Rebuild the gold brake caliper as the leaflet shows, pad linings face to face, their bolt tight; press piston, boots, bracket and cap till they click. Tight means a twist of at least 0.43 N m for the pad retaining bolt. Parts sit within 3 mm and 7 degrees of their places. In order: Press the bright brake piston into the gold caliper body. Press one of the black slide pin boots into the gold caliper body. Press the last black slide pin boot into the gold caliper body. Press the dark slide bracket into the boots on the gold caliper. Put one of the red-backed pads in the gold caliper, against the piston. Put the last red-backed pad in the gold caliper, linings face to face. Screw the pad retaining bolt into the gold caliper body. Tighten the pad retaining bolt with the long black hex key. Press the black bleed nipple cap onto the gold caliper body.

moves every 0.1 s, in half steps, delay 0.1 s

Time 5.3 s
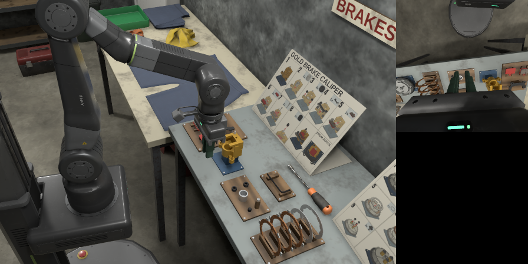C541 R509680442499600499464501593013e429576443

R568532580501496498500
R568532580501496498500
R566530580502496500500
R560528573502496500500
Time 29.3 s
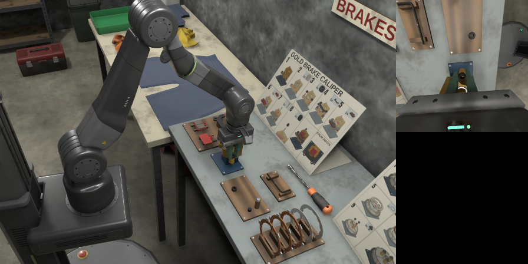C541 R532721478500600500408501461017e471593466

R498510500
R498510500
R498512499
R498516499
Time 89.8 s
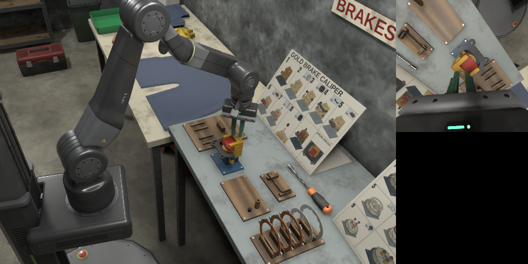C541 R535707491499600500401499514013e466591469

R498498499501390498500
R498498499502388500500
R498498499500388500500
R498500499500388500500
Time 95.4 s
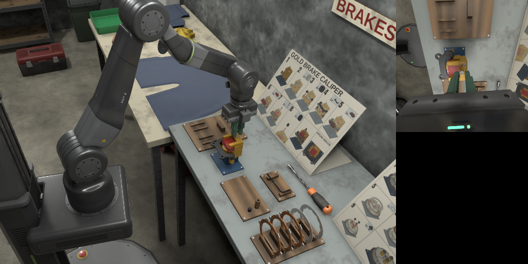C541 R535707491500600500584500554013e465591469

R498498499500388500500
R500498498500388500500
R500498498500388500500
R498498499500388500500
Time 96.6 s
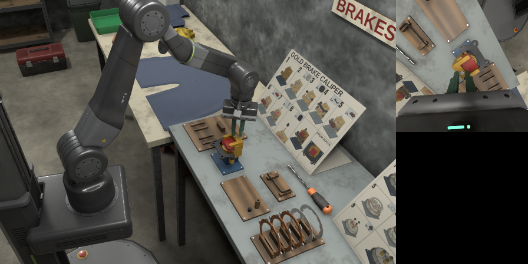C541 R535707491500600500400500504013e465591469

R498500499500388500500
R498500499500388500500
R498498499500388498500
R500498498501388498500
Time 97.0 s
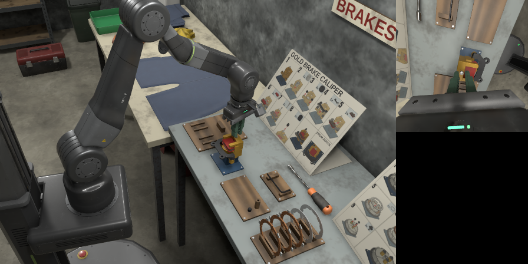C541 R535707491500600500431500428013e465591469

R498498499500390500500
R498500499500390500500
R498504500500396500500
R500502498500436500500
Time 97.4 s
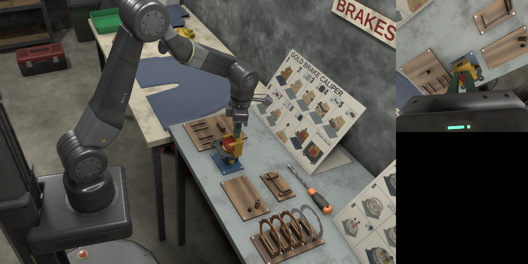C541 R535707491500600500507500400013e465591469

R500500498500478500500
R498498499
hold
R498500499
R498506499500500498500
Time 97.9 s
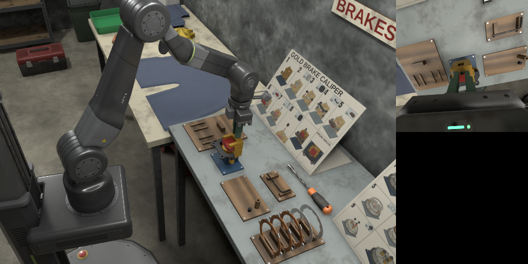C541 R535707491500600500526500403013e466592469

R498512499500500498487
R498510499
hold
hold
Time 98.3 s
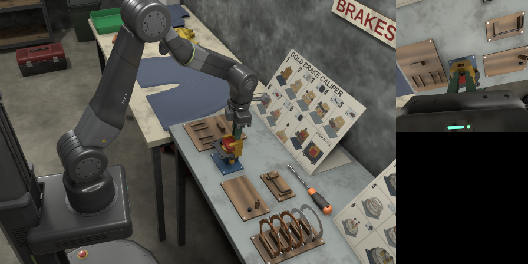C541 R535709491500600500526500403009e466592470

hold
hold
R500500498500506500500
R500500498500546500500
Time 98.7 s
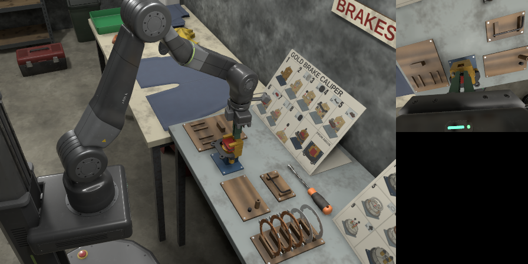C541 R535709491500600500525500403007e466592470

R500500498502588500500
R500500498502608500500
R500500498500612500500
R500500498500612500500
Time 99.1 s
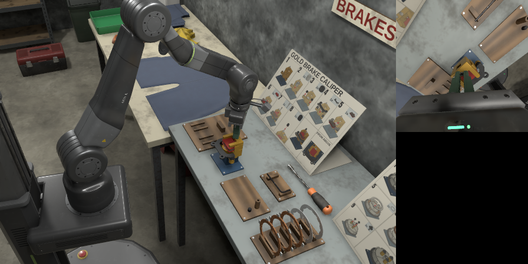C541 R535709492501600500462501408007e466592469

R499502496500612500500
R499502496500612500500
R499502496500612500500
R499502496500612500500
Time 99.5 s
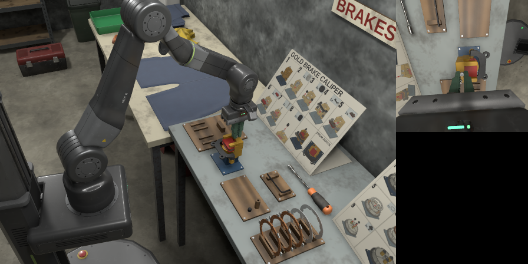C541 R535709492501600500405501468007e466592470

R497502497502612500500
R497502497502612500500
R497502497500612502500
R497502497500612502500
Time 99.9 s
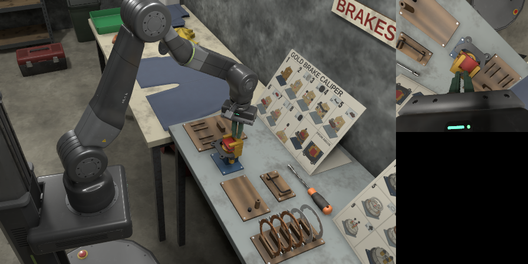C541 R535709492501600500413501549007e466592470

R497502497500612502500
R497502497500612502500
R495502497500612500500
R495502497500612500500
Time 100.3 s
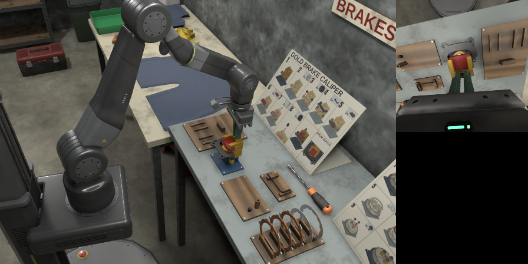C541 R535709492501600500480500598007e467592470

R495502497502612501500
R495502497502612501500
R495502497500612502500
R496502499500610502500
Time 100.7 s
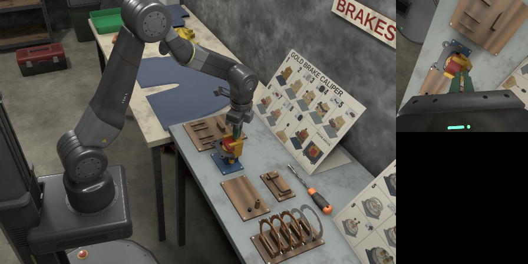C541 R535710491501600500560499580007e466592469

R496502499502610500500
R496502499502612500500
R498502499502612501500
R498502499500612502500
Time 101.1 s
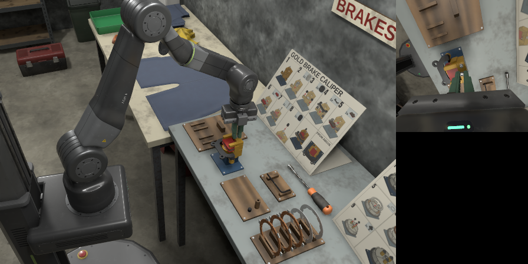C541 R535710491501600500600499509007e466592469

R498502499500604502510
R498502499500564500506
R498502499500524500500
hold
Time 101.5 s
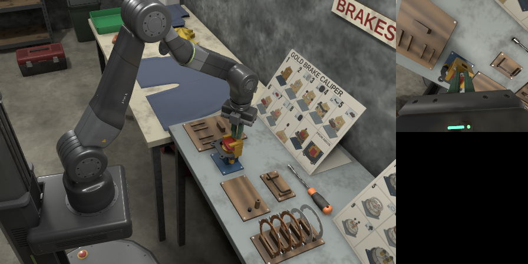C541 R535710491500600500587500451015e467592470

R498496500500492500500
R498488500500450498500
R498482499500408498500
R498484499500388500500
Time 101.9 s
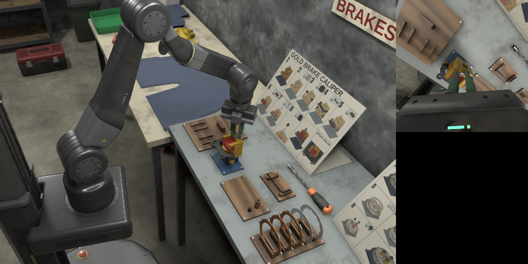C541 R535709492501600500596499474013e466592469

R500490498500386500500
R500494498500386500500
R498496499500384500500
R498498499500384500500
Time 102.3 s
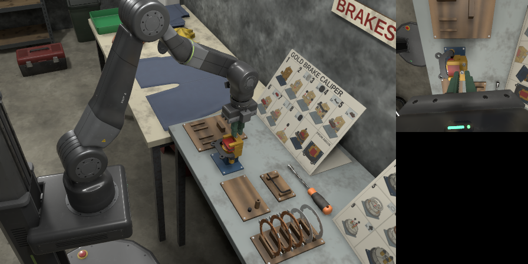C541 R535707491500600500583499556013e465591469

R498500499500386498500
R498500499500386498500
R498498499498384500500
R500498498498384500500
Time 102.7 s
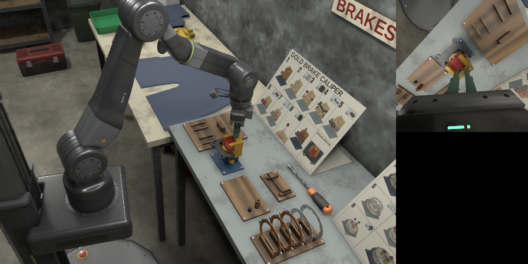C541 R535707491501600501510499600013e465591469

R500498500500386500500
R498498499500386498500
R498498499500384498500
R498498499500384500500
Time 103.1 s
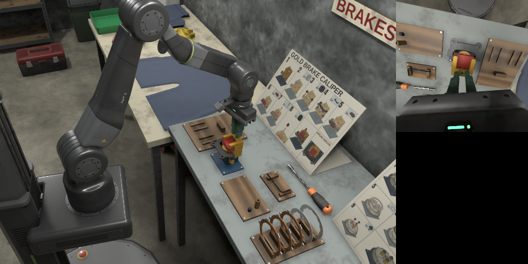C541 R535707491501600500430500571013e465591469

R498500499500386500500
R498500499500386498500
R498498499500386498500
R498500499498386499500
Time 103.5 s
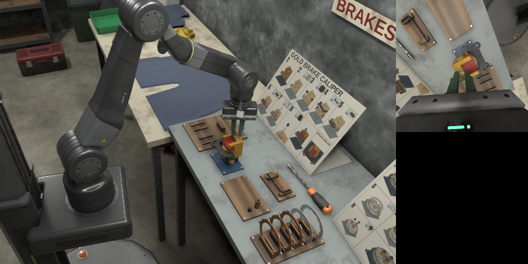C541 R535707491501600501400501492013e465591469

R500504498498392500500
R500502500500432500500
hold
hold
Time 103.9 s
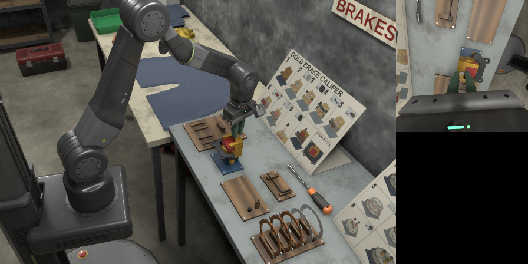C541 R535707491500600500424500435013e466591469

R498498499500500500500
hold
R498500499
R498508499
R498514499500500500487
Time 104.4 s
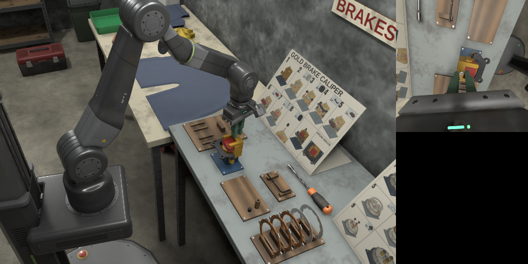C541 R535708491500600500424500435013e465591469

R500510498
hold
hold
R498500499500508500500
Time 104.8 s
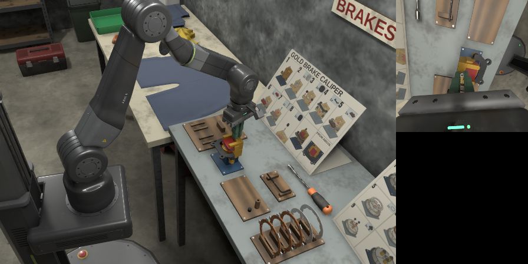C541 R535710491500600500424500435008e467592470

R498500499500548500500
R498500499500592500500
R498500499500610502500
R498500499500614502500
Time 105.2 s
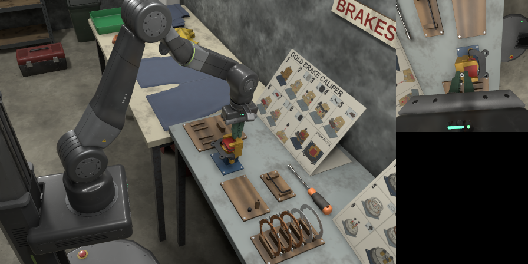C541 R535710491500600500403500477007e467592470

R498500499500616500500
R498500499500616500500
R498500499500614500500
R498500499500614500500
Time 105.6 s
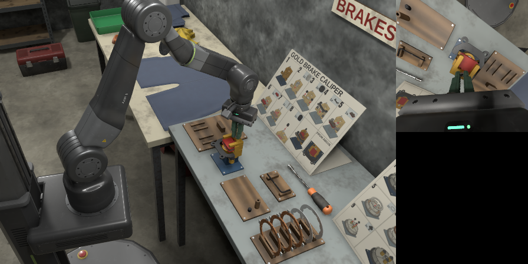C541 R535710491500600500420500560007e467592470

R498500499500614500500
R498500499500616500500
R498500499500616500500
R497500497500614500500
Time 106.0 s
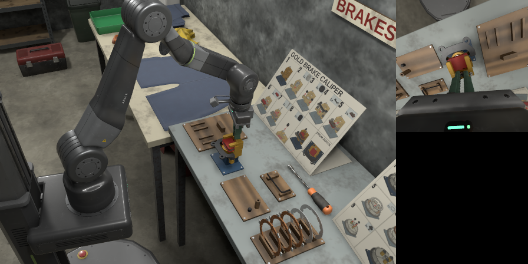C541 R535710492500600500494500600007e467592470

R497500497502614500500
R499500496500616500500
R497500497500616502500
R497500497500614500500
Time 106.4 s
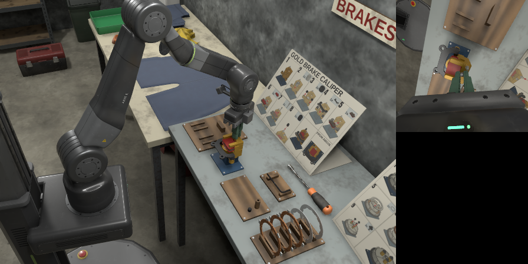C541 R535710492500600500573500569007e467592470

R497500497500614500500
R497500497500616500500
R497500497500618500500
R498500499500610500510
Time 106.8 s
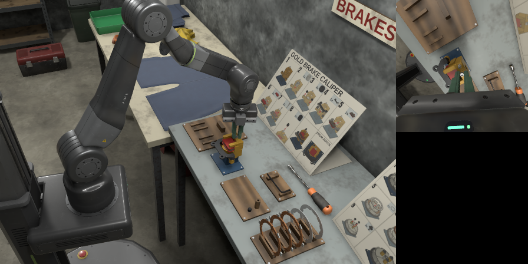C541 R535710491500600500599500490008e467592470

R498500499500568500505
hold
hold
hold
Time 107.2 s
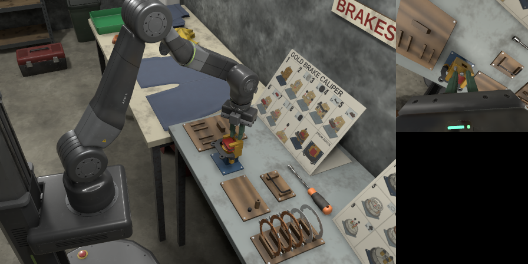C541 R535710491500600500587500451014e467592470

hold
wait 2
R500476500502494500500
R500454498501484498500
R504456491500456494500
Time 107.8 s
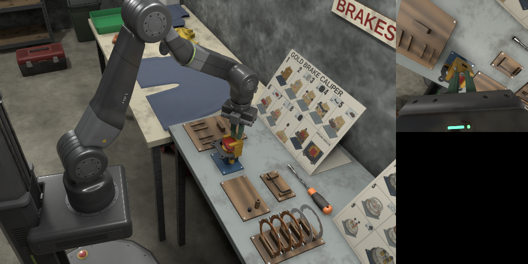C541 R535708491500600500588500452013e466592469

R510472483501426489500
R516494475501412487500
R517510471498406486500
R519516470496404484500
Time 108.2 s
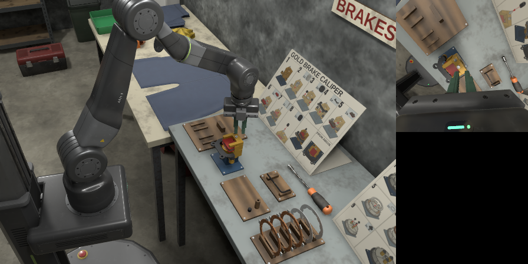C541 R537702488506600503600494498013e462589465

R519516470494404485500
R519514470492406484500
R517516471489406482500
R517516471489406480500
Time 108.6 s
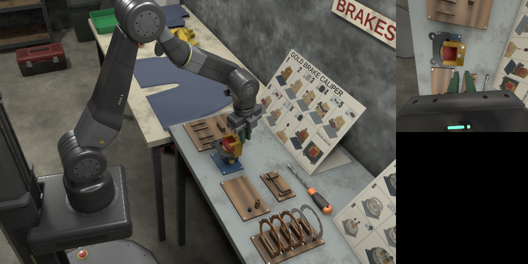C541 R542706482515599506574485565013e464589463

R517516471487406481500
R519514470482406480500
R519514470482406478500
R517514471480408478500
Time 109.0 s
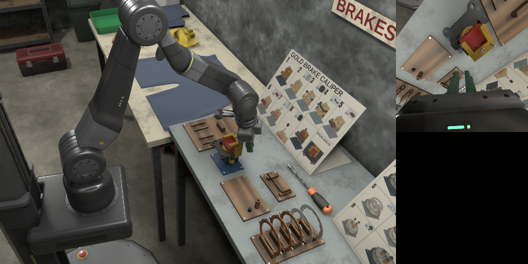C541 R547710476523597510511487599013e466589460

R517514471478410477500
R518514473475410475500
R517516471473410476500
R517516471471410476500
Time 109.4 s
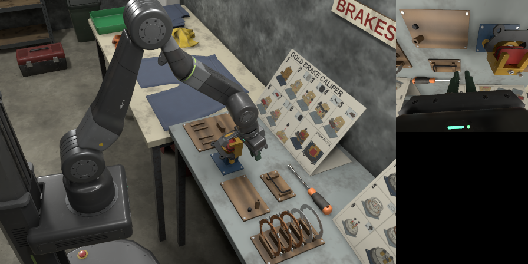C541 R551713470532594514445507583013e469590458

R517514471471410474500
R517514471468412473500
R517514471466416472500
R519516477468422473500
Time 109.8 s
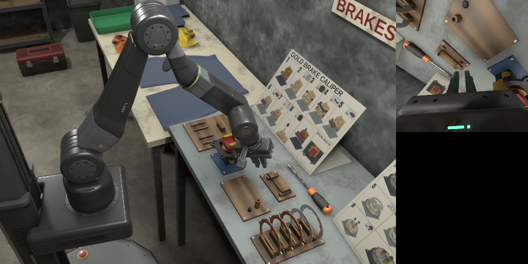C541 R555717463539590517410534527013e473592454

R518520483471432476500
R519530495477450483500
R519536503485468489500
R518532508492484494500
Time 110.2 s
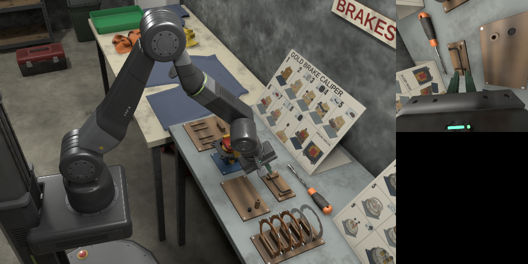C541 R560722460545587520417549473013e479596453

R512524505
R503512503
R500502502
hold
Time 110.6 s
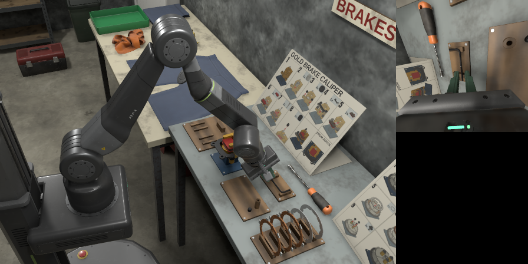C541 R563728461546587520420550466013e484600454

hold
hold
R503508503
R510518506
R512522505
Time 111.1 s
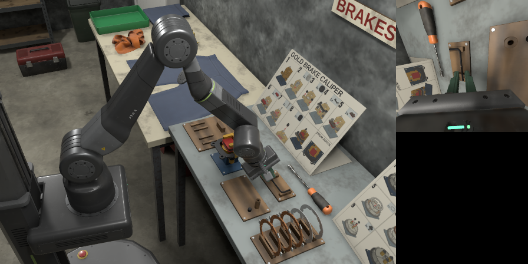C541 R563729461546587520420550466013e485600454

R509518504
R507516502
R507514502
hold
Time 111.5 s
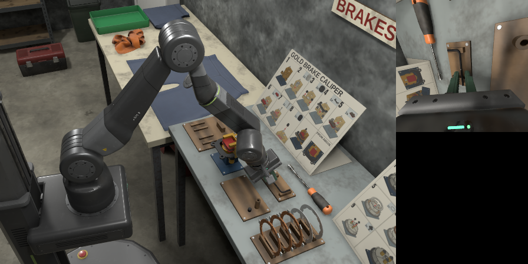C541 R566733462546587520420550466013e489604455

hold
R498498500500500498487
hold
hold
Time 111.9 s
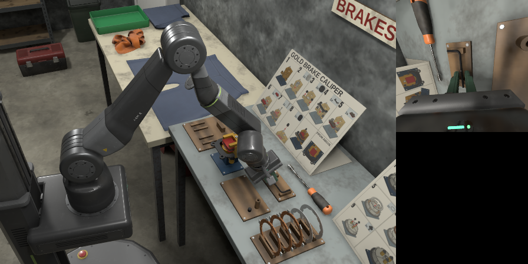C541 R567734463546586520421550466013e489605456

hold
hold
hold
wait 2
R498476500502504501500
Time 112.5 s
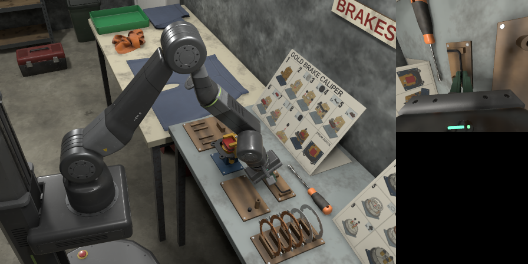C541 R567734463546586520421550466004e489605456

R499452502509510502500
R492440510523528502500
R489440521539548507500
R485442531549560514500
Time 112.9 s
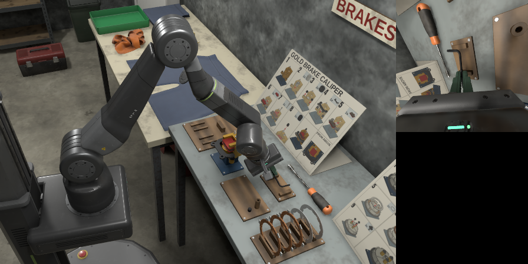C541 R566725464548585523416552485004e484600454

R481448538555566523500
R479454540557564531500
R477454539557562537500
R477454539554558544500
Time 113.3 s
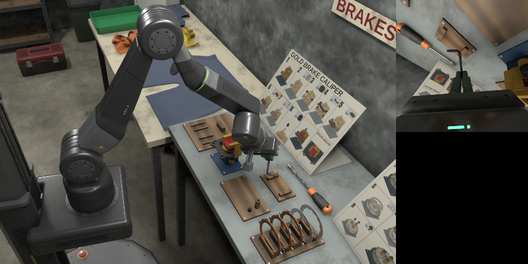C541 R562714472546582534416528546004e476594453

R475452541556552550500
R473454542556546556500
R473450542557540560500
R472450544556534566500
